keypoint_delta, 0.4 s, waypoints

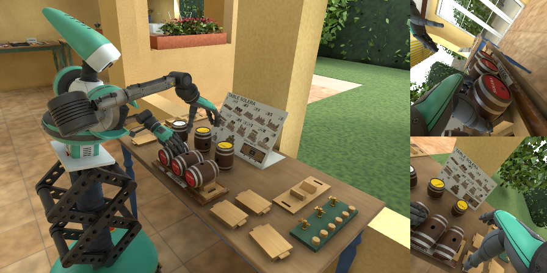R -6 406 909, 0 100 0, 78 0 63, 96, tips 15 -12 123, 21 106 124, 4 106 125, -13 107 122, -28 104 102. L -135 622 1089, 48 87 1, -59 32 74, 92, tips 14 9 123, 21 -98 125, 4 -97 126, -12 -95 121, -27 -90 109. Base. Camera 712, 1 44 90, 100 -2 0

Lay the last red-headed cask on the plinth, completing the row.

R500500500 L497497502508495489491505511t500497502i500502500m500501500r500501500l500499500 B500500500
